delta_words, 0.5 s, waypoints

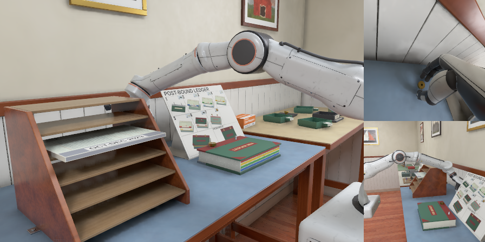R -190 321 1095, 0 100 0, -19 0 98, 40, tips 21 36 176, 33 97 178, 9 97 178, -14 57 94, -30 56 85. Base. Camera 351, 0 18 98, 100 2 0

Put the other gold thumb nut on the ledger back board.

R down 9 tipaway 0 open 1t500500501m500500500l500500500 B500500500
